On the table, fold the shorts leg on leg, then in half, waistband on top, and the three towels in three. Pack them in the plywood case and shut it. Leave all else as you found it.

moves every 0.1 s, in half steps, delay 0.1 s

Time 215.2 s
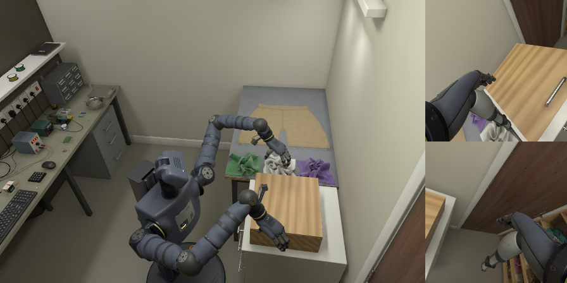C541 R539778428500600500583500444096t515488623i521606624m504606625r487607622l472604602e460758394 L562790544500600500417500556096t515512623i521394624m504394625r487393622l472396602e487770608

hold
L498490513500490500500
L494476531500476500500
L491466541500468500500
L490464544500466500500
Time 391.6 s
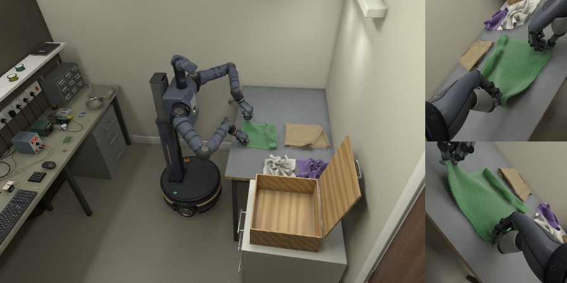C541 R526866668501600500599499516000t516549620i520564625m504560624r487560622l472562610e464813592 L540853719500600500420500559000t515462625i522448626m504446626r487453622l473451609e515799815

Rm500493497l500499500
Ri499480493r500499500l500499500
Ri498480493m500493497
hold
Rt503523486l500499500
Rr500499500
Rm501493497
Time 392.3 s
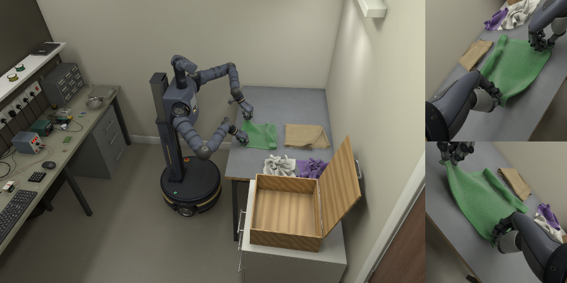C541 R526866668501600500599499516000t516550620i521563625m504559624r487558622l473560610e464813592 L540853719500600500420500559000t515462625i522448626m504446626r487453622l473451609e515799815

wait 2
R496498497 L500498500
R496488497 L500496500
R497476499t504523486i499480492 L500492500
R500466500500498500500i499480492 L500490500
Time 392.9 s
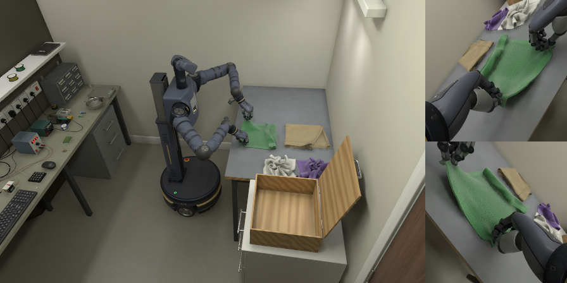C541 R526865668500600500599500516000t516549620i521563625m504559624r487557622l473560610e464812591 L540853719500600500420500559000t515462625i522448626m504446626r487453622l473451609e515799815

R501462497500496500500 L500490500
R504462495500496500500 L501490502
R505464493500496500500 L501488502
R506464490500496500500 L501488502
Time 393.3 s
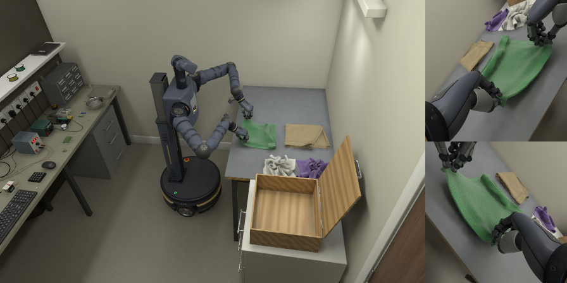C541 R526857667500600500598500518000t516550620i521563625m504559624r487557622l473560610e464809591 L540851719500600500420500559000t515462625i522448626m504446626r487453622l473451609e515798815

R506464490500496500500 L499488503
R508464489500496500500e497474495 L500486504
R506472490500496500500 L502488504e497490504
R505480493 L502492504
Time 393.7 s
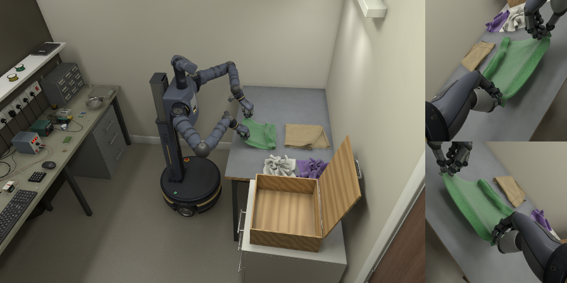C541 R528850665500600500598500521000t516550620i521563625m504559624r487557622l473560610e463804589 L540848720500600500420500559000t515462625i522448626m504446626r487453622l473451609e515798816

R503488494 L501494502
hold
hold
hold
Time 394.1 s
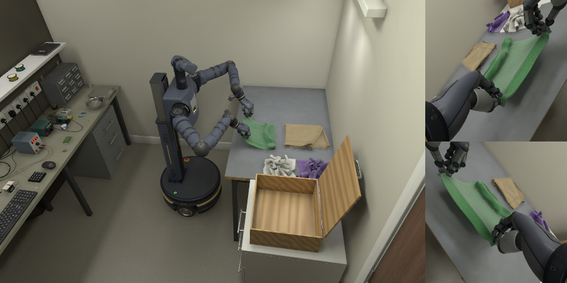C541 R529847664500600500598500522000t516550620i521563625m504559624r487557622l473560610e462802589 L540847720500600500420500559000t515462625i522448626m504446626r487453622l473451609e515796816

hold
R498498501 L500498500
R498488501 L500488500
R500472500499498498500 L498472501500498500500
R498456501 L496456502501498497500
R496444500499500498500 L494442501
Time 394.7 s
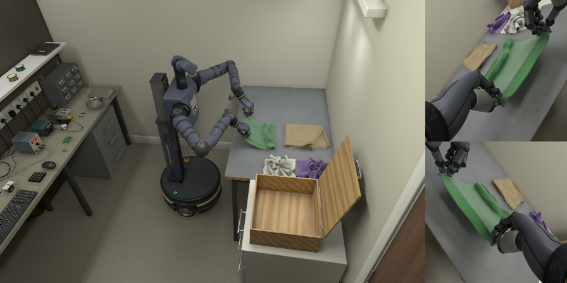C541 R529844664501600500597499522000t516550620i521563625m504559624r487557622l473560610e463801589 L540844720500600500419500559000t515462625i522448626m504446626r487453622l473451609e515795816

R496436500498500496500 L494436501500498496500
R496436500500500496500 L494436501i497525488
R494436501 L492438502499500498500
R494438501499500498500 L492438502498500496500m501514493
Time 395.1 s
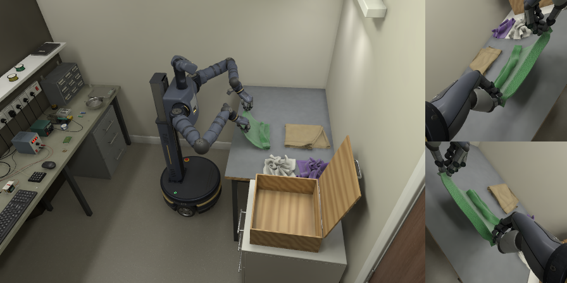C541 R528829664504600500597497522000t516550620i521563625m504559624r487557622l473560610e463795589 L539829721503600499419503558000t515463625i521448626m504446626r487453622l473451609e514788816

R494438501498500496500 L492438502500498496500t506458477e495464498
R492438502500500496500 L492438502e495462496
R490438503500500496500 L489436501500500496500t505458477e495468498
R490438503498500496500 L489438501m503510495e493468499
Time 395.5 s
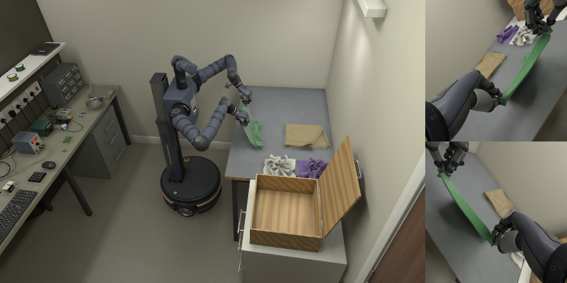C541 R526818665506600499597494522000t516550620i521563625m504559624r487557622l473560610e463791589 L538818721505600499418505557000t515462625i521448626m502451624r487453622l473451609e513782816

R489438504498500496500 L488440502500500496500i497526487e493468499
R486438503500500496500 L486438503500500496500
R485438501499500494500 L486438503500500496500t505459477
R485438501 L486438503498500496500
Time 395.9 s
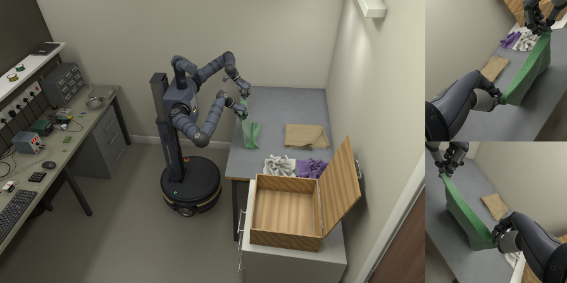C541 R524804665509600499597491522000t516550620i521563625m504559624r487557622l473560610e464784590 L535804721509600499419508557000t515461625i521448626m502452624r487453622l473451609e512775816

R486438503498500496500e499466507 L488438502498500496500
R489438504500500496500e499464510 L488438502499500494500t507464479
R490438503499500494500 L488438502499500494500
R489438501499500494500 L489438501500500496500
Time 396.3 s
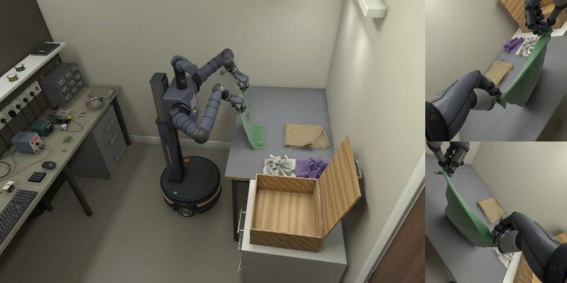C541 R521791666513599498597488522000t516550620i521563625m504559624r487557622l473560610e463777592 L532791722512599498419512557000t513453622i522447627m503454623r487453622l473451609e510770815

R489438501499500494500 L492438502500500496500
R490438503499500494500 L492438502499500494500
R492438502 L490438503499500494500
R492440502498500496500 L492440502499500494500t507467481e487470493
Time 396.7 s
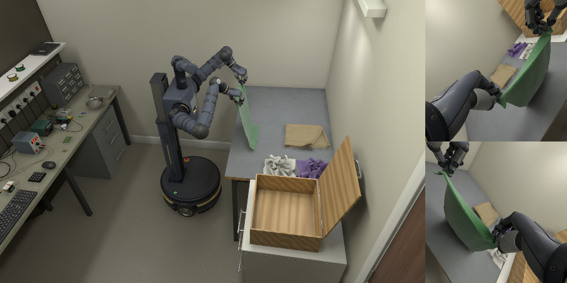C541 R519776666518598497596483523000t516550620i521563625m504559624r487557622l473560610e464770595 L530775722517598497419516557000t513453622i522447627m503454623r487453622l473451609e508762812

R494450501499500494500 L494450501
R496464500 L496464500498500496500
R498482501 L497482499
hold
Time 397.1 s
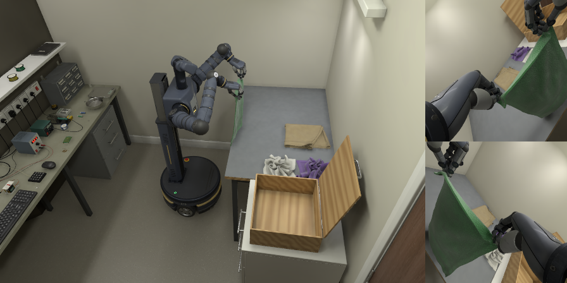C541 R518766666520598496596481523000t516550620i521563625m504559624r487557622l473560610e464766597 L529766723520598496420519557000t513452623i522446627m503454623r487453622l473451609e506759811

hold
R500500500
L500500500
hold
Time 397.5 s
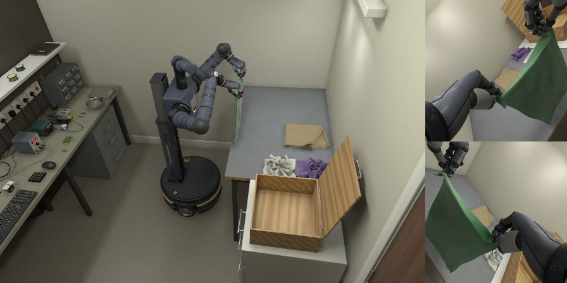C541 R518766667520598496596481523000t516550620i521563625m504559624r487557622l473560610e464766597 L529766723520598496420519557000t513452623i522446627m503454623r487453622l473451609e506758811

hold
hold
hold
hold
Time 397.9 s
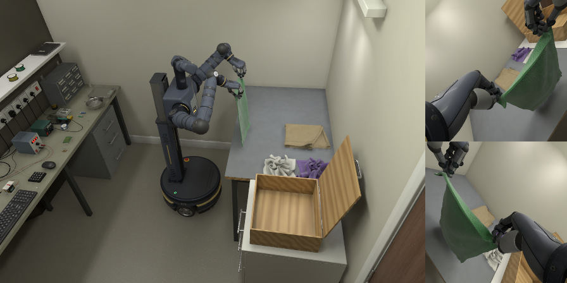C541 R518766666520598497596481523000t516550620i521563625m504559624r487557622l473560610e464766597 L529766722520598496420519557000t513452623i522446627m503454623r487453622l473451609e506758811

hold
hold
hold
hold
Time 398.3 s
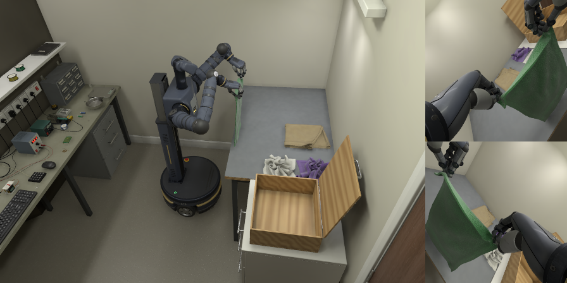C541 R518766666520598497596481523000t516550620i521563625m504559624r487557622l473560610e464766597 L529766722520598496420519557000t513452623i522446627m503454623r487453622l473451609e506758811

hold
hold
hold
hold
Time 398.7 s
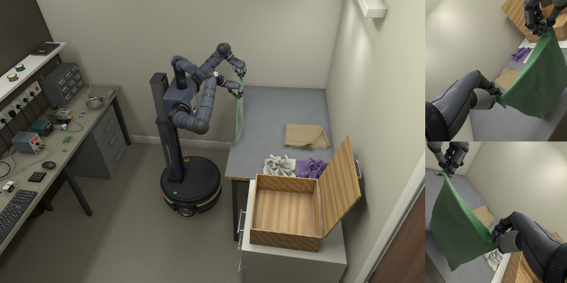C541 R518766666520598497596481523000t516550620i521563625m504559624r487557622l473560610e464766597 L529766722520598496420519557000t513452623i522446627m503454623r487453622l473451609e506758811

hold
hold
R502512499 L502508499501500502500
R505524497499500503500 L506520499
